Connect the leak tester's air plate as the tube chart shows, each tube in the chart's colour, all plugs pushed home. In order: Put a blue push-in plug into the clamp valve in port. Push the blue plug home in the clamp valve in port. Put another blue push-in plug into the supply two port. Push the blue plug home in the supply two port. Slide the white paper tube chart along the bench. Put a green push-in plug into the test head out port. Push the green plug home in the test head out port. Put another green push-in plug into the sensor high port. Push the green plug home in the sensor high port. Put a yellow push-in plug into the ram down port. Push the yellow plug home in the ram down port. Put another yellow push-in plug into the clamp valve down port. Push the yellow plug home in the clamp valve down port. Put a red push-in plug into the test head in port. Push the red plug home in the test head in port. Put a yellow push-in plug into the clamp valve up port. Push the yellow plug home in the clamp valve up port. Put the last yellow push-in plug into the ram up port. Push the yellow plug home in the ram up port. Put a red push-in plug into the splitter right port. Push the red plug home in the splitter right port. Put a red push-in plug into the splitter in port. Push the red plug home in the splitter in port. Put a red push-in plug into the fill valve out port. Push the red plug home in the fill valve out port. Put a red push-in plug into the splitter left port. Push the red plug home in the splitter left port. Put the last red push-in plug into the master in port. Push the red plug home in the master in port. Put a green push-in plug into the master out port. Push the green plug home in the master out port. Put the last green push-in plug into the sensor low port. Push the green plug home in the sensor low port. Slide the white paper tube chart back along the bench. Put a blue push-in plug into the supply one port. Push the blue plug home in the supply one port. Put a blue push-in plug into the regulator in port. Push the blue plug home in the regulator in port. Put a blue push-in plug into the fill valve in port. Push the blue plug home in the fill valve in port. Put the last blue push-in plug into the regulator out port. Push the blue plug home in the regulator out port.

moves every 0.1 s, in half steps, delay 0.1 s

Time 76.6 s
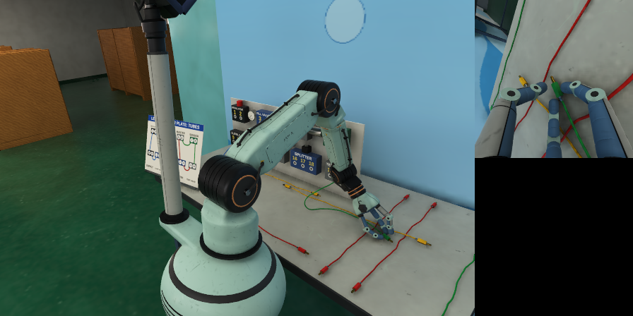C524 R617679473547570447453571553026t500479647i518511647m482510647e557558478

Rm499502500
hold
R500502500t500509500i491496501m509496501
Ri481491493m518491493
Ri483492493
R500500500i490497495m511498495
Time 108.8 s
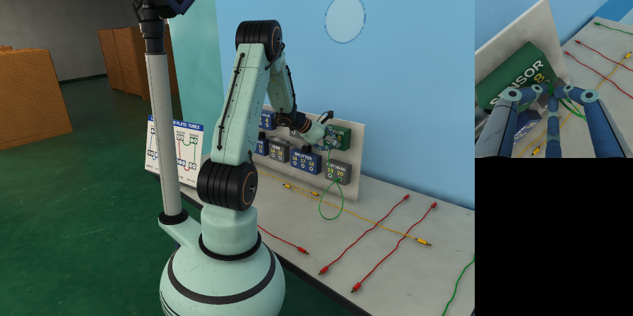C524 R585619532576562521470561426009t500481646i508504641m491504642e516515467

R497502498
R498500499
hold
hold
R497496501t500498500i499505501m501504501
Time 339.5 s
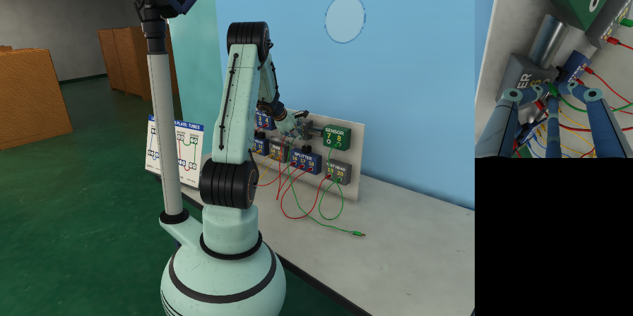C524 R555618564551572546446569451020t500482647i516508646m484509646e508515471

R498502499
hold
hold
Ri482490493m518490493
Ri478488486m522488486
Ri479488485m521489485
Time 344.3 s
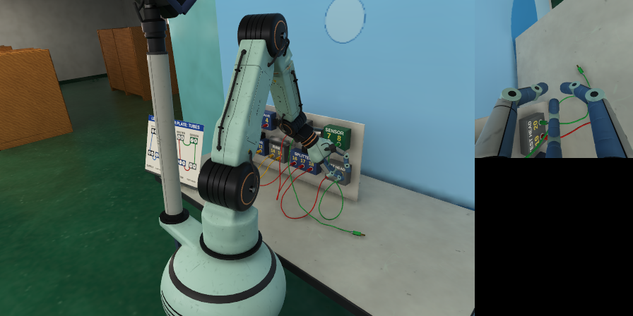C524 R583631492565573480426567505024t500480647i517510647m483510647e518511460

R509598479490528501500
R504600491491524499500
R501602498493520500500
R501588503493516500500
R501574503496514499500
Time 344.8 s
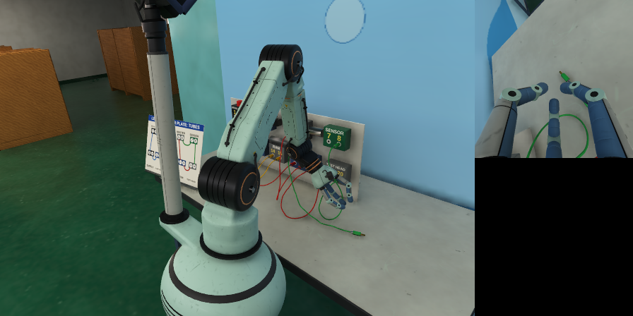C524 R585658487558571459429568516024t500480647i517510647m483511647e531531480

R503552502498508499500
R506536499499506497500
R504518498
hold
hold
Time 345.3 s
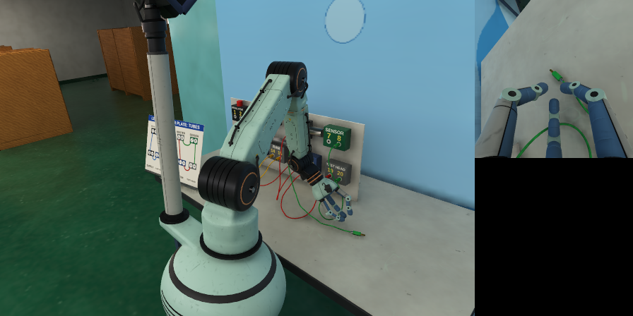C524 R586668487556569454431570520024t500480647i517510647m483511647e535544488

R510514488503498507500
R521530475505498511500
R528540468505498511500
R527540470504498508500
R523532477503500507500
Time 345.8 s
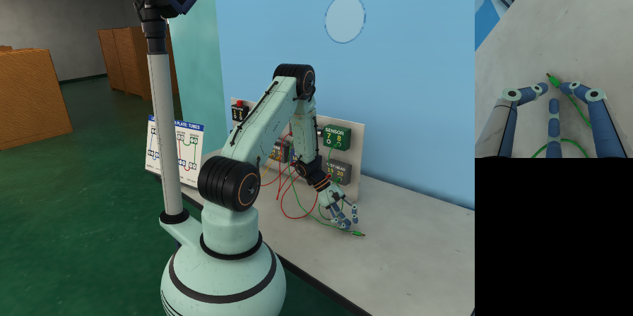C524 R590675482552574457426564521024t500480647i517510647m483511647e540546486

R515522484502500504500
R508510491
R502504497
Rm498503501
Rm497503502
Rt500508500i491495500m500501501
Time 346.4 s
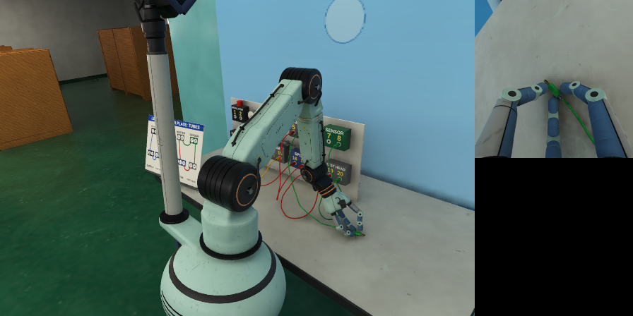C524 R593679479551576458425562522022t500480647i517510647m485508645e545549484

Ri479487487
Ri479487486m517491493
Ri480488485m522489486
Ri479493483
Ri476497483m520492486
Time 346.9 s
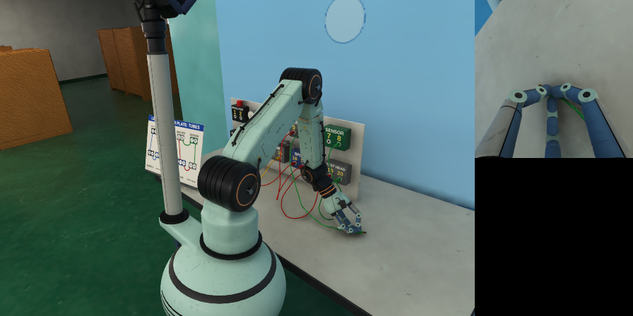C524 R593679479550576458425562522007t500487647i508498641m487504645e545549484

Rt500504498i476500483m517493488
Rt500506497m517493489
Rt500507497
Rt500506498i477500485
hold
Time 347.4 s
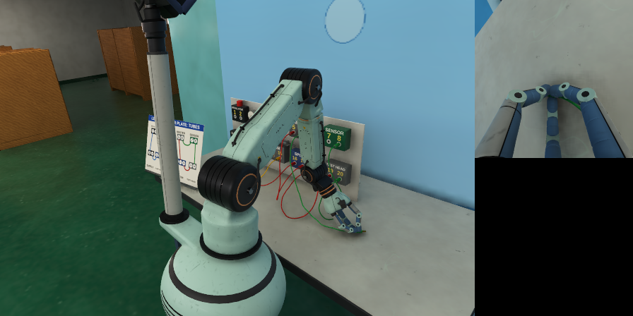C524 R593679479551575458425562522007t500488647i507496641m487504644e545549484

hold
hold
Rt500500499i478498485m517492490
R499498502t500500499i490498494m509496496
R495494504t500501500i500501500m500500501
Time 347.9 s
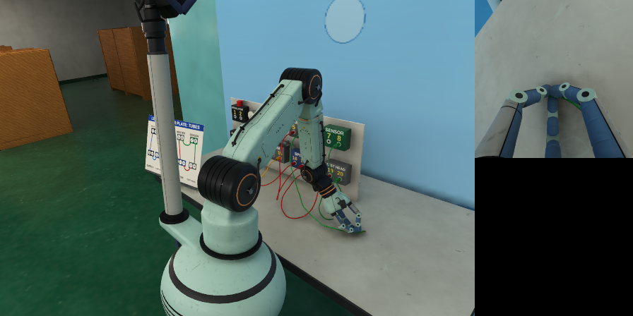C524 R593679479551575458425562522006t500488647i507496641m487505644e545549484

R490486508t500499500i502502500m498501500
R485476512t500497500i504503501m496502500
R480468516502498501500t500493499i506507502m494504500
R477462521502496501500i507509504m495505501
R476454522i505509504m499503502
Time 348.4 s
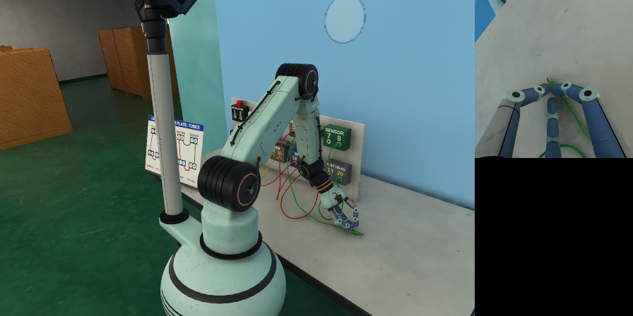C524 R590674482551576459425562521014t500483647i511499642m483507644e541544484

R474454521t500499500i504506503
R484472513500502500500i502504502m502500501
R498496503497504501500
hold
R502502501500502500500
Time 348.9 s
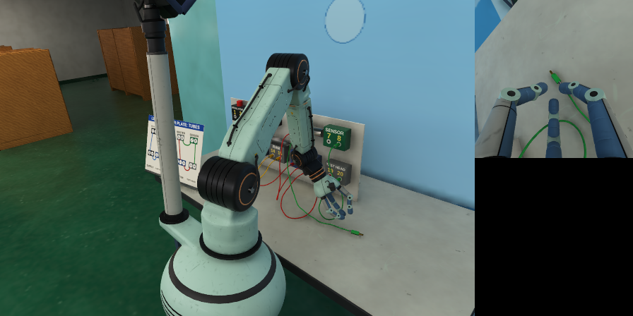C524 R585666486551576459424562521023t500480647i516509646m482510646e536538483

hold
hold
R504510498499504497500
R509522497496508495500i501501500
R515532495494510494500
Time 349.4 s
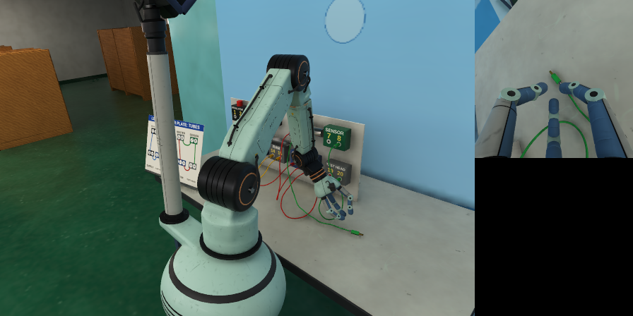C524 R585667486550575458425563523023t500480647i517509646m483510646e536539483

R519536493496510492500
R522540485497510491500
R523542484496510492500
R519534486498506496500
R515524488499502497500
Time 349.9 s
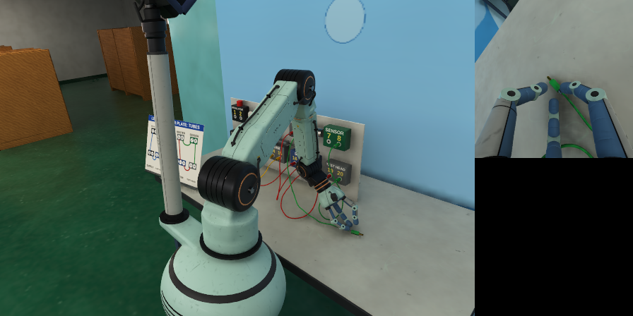C524 R591677483551570449432569526024t500480647i518510646m483510646e542551488

R508512491
R502506497500500500500m497504502
R501504498m496506503
Rm495507503
Rt500509500i491495500m502502502
Ri479488487
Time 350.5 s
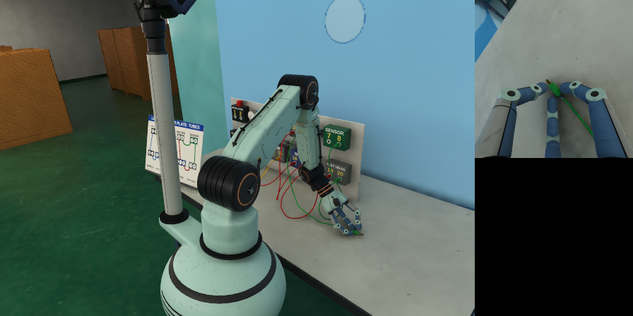C524 R593679481551569449433569527021t500480647i518510646m486505644e544554488

Ri479488486m518492491
Rt500502500i479489485m522491485
Ri479492484
Rt500502500i477495484m520495487
Rt500504499
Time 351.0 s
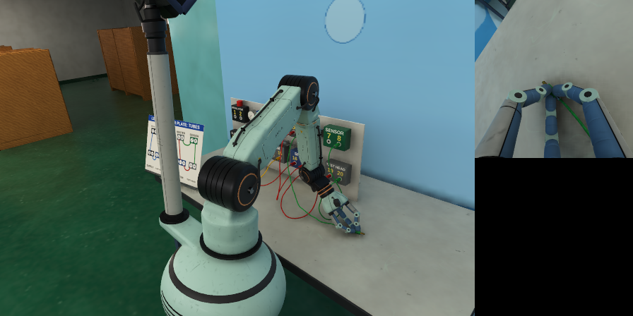C524 R593680481551569449433569527007t500487647i509500642m488500643e544555488

Rt500506498m520497488
Rt500506496
Rt500507495i478494483
hold
hold
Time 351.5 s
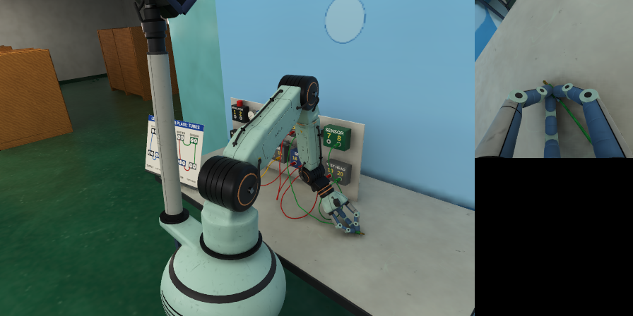C524 R593680481551569449433569527005t500489646i508502642m488500643e544555488

hold
R500490500
R500478500
R500466500
R500462500
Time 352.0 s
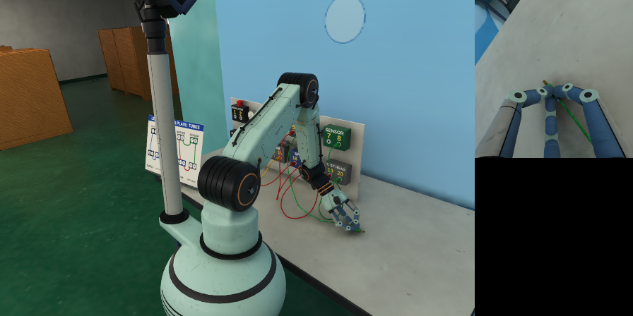C524 R593677481551569449433569527004t500490645i508502642m488500643e543553488

R500474500
hold
hold
R500500500
hold
R500490500
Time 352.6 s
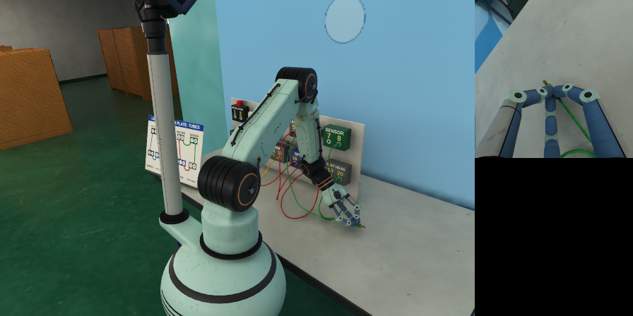C524 R593672481551569449433569527004t500490645i508502642m488500643e542548486

R498472499503498499500
R494448494503494499500
R486430488501490503500
R476420482499484504500
R463414476497480505500
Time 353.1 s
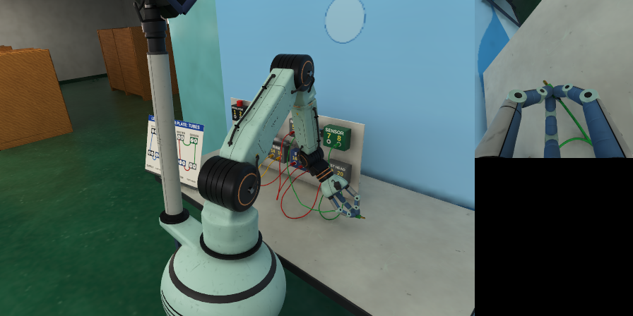C524 R591660480553570453431568524004t500490645i508502642m488500643e538538481

R452416475496474507500
R446424481495468508500
R443434489495466508500
R445438500496466507500
R452444511498466506500
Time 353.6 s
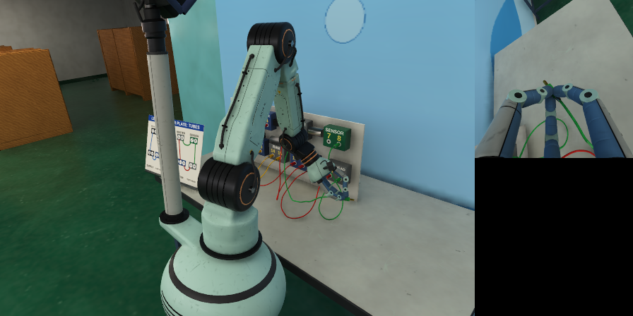C524 R577639475560572466423564501004t500490645i508502642m488500643e523516466

R456448519499466504500
R459452526501466503500
R461454530502464501500
R465456535503466499500
R468458538503466499500
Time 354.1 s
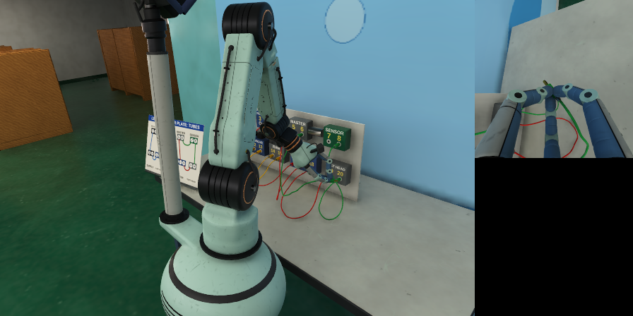C524 R566626482566574488426562476004t500490645i508502642m488500643e509505450

R470458545501464498500
R473460552502464497500
R478464560502464497500
R481468569501464496500
R489474582499466494500
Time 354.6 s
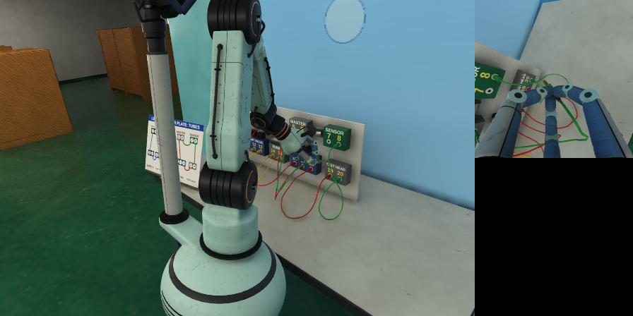C524 R559616495568573509437564456004t500490645i508502642m488500643e502501439

R500482591498468496500
R514492595496472495500
R528504595494476494500
R541514591494482494500
R547520581496488495500
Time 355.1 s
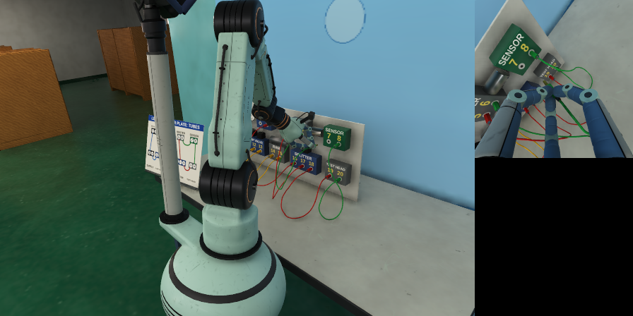C524 R561613522567570526456565437004t500490645i508502642m488500643e504503448

R549522568496492495500
R545520549
R533516534
R518508517501500498500
R510504507
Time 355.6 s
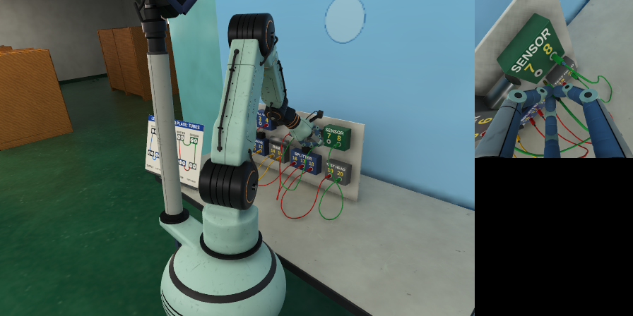C524 R572617536567569527461564434004t500490645i508502642m488500643e511510462

hold
hold
hold
hold
R509500504501498498500
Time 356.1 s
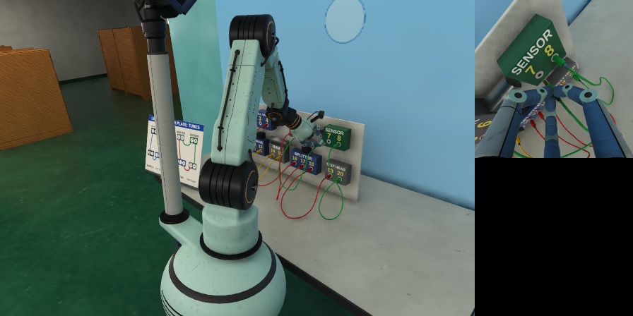C524 R573618537567569527462564434004t500490645i508502642m488500643e511511463

R517500507501496498500
R519500510
R516500513
R513500513
R513500513
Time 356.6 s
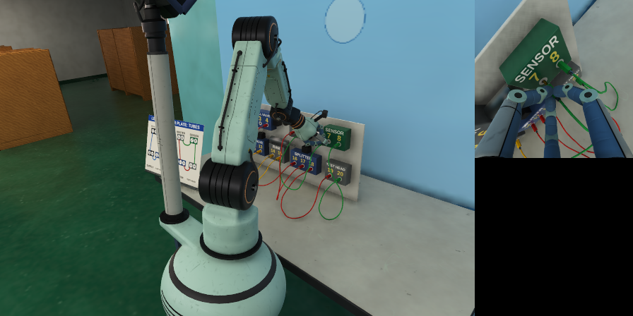C524 R577618540567568529463565433004t500490645i508502642m488500643e513512464

R512500510
R512498510
hold
hold
R505500503
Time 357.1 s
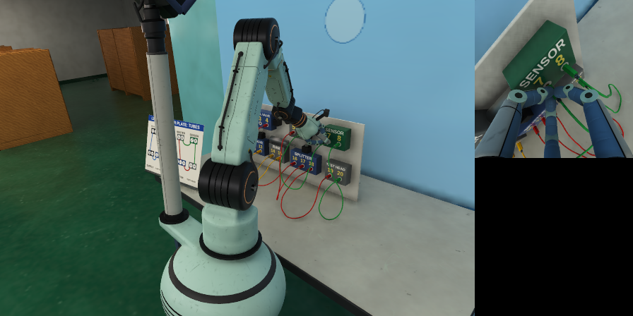C524 R578618541567568529463565433004t500491644i508503642m487501644e514513466

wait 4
Rt500498502i485494490m514496493
Rt500499501i496499498m504499499
Rt500499500i501501500m499501500
Rt500498499i502501500m498502500
Ri502501500
R500500500
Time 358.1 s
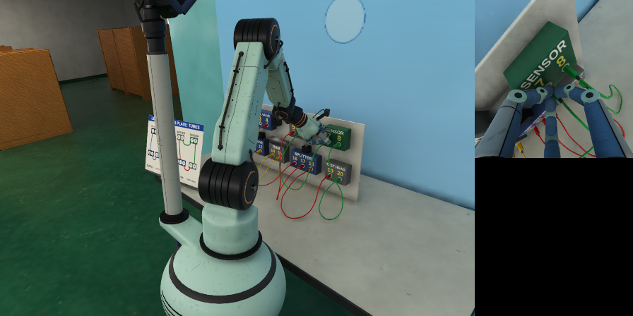C524 R579618542567568529463565433006t500490645i508504642m486501644e514513466

Rm499501500
R497498498501500498500i499500500
R493498496i499499500
R490500493501500498500t500496501i501501501m501502501
R490502493t500495502i504503503m500504502
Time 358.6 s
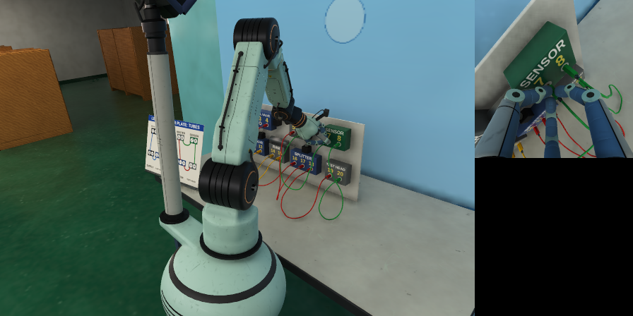C524 R578618541568567529464565434009t500489644i509505642m485503644e514513466

R493506493501502498500t500495502i505503503m500504502
R494508494
Ri502501501
Ri502501501m499502501
Rt500499501
Ri501501501
Rt500499500i486492495m513493496
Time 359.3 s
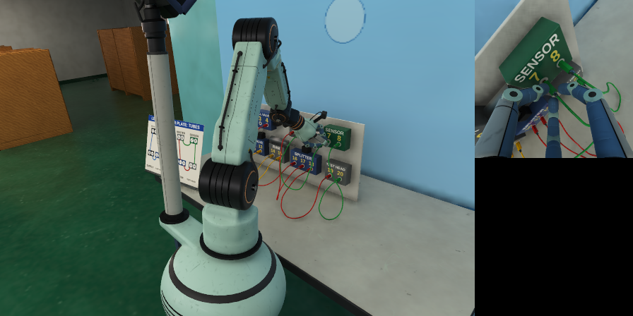C524 R577619540569566529464566435019t500483646i515508646m484508646e513513466

Ri479488486m522488486
Ri479488486m521488486
Ri479490484m521490484
Ri478493484m522493484
Ri478494484m523494484
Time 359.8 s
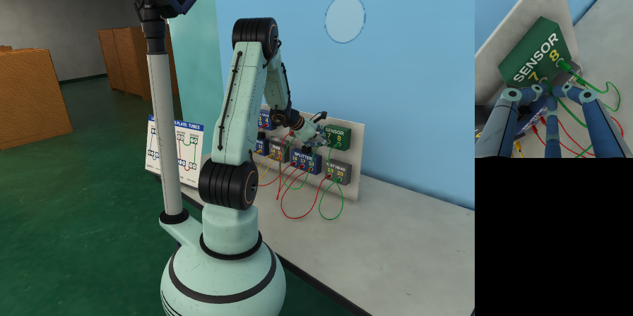C524 R576619540569567529464566435008t500481647i508501642m491501643e513513466

hold
hold
hold
hold
R504500505
R509502508
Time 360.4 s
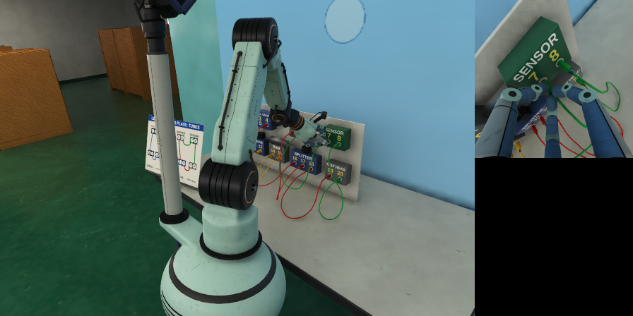C524 R576619540569567529464566434008t500481647i507501642m491501643e513513466

R516504513
R522504517
R525502521
R521502519
R520500518
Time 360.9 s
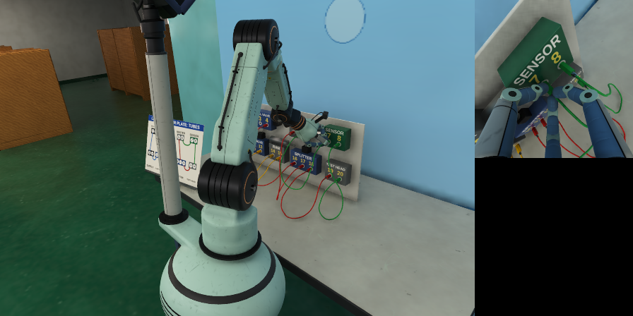C524 R578619541569567529464566434008t500482646i507503641m491504643e514514467

R515500517
R506502506
R499504497
R498504496
hold
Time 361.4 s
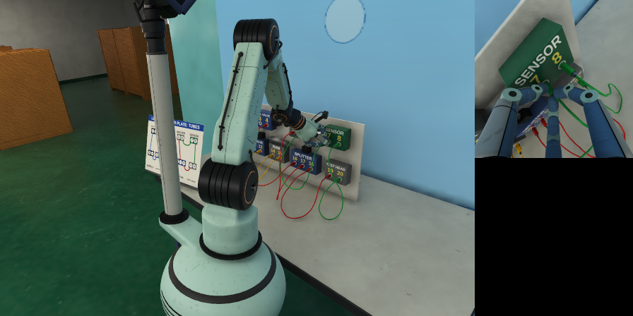C524 R578619541569567529464566435008t500481647i507503641m491503643e514514467

hold
hold
R497496501t500497500i498504500m504503499
R494492498t500496500i517513507m486513505
R486488496i519515507m484514505
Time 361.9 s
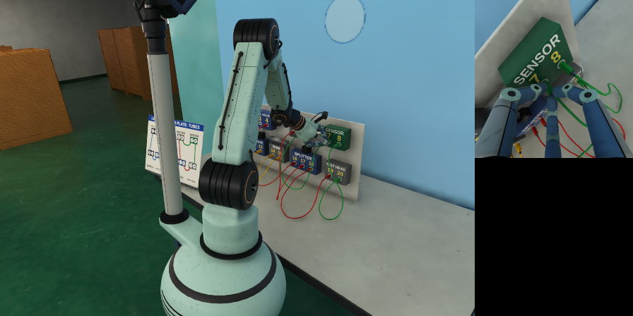C524 R577619540569566529464566435011t500479647i509502642m490503643e514513466

R479482491500498500500i516512505m485512504
R474476488500490500500i503502501m496502501
R472472489500482500500t500501500i497497499m502497500
R467470492500472500500m504496499
R466470494498466499500i497498499
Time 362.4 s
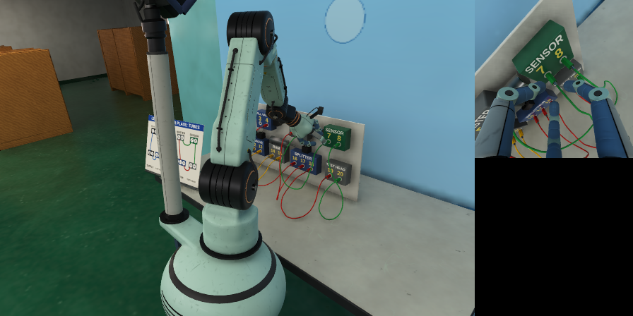C524 R571613538566566536470567432034t500477647i522513648m478513647e510509460

R466470497497462501500
R469474499497462501500
R471476500496462499500
R472480503493464500500
R473480504491462499500
